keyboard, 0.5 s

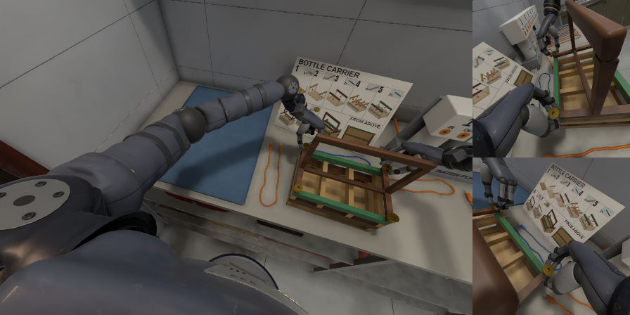R 504 508 317, -27 96 -4, -11 1 99, 19, tips 15 30 124, 24 65 126, 6 63 125, -10 40 61, -21 40 55. L 252 507 411, -1 96 -28, -100 -1 1, 18, tips 16 -29 124, 24 -62 126, 6 -62 125, -9 -40 60, -21 -39 55. Base. Head 25 55. Camera 643, 0 82 57, 100 0 0

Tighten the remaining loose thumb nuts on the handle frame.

R> s1 i1 e26 x15 ring 0 0 -3 little -1 1 -3 L> d1 r1 s1 e22 x15 thumb -1 4 1 index 0 -2 0 middle 0 -2 0 ring -1 -1 -1 little -1 -2 -3
